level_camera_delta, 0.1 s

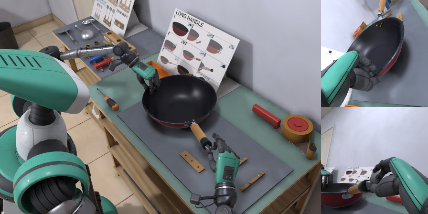R 102 787 640, -24 31 92, 41 -83 39, 14, tips 23 39 124, 21 87 126, 6 49 117, -10 41 66, -22 40 60. L -113 868 1040, 16 98 -8, -84 18 51, 0, tips 15 -39 124, 22 -53 126, 4 -54 125, -12 -54 120, -27 -53 110. Base. Camera 952, -5 68 73, 100 8 0

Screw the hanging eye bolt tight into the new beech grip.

R500500499500500501486t500501500i500500500m500498499r500500500l500500500 L499501500499499500500t501474488i498514494m500501500r500500500l501506498 B500500500
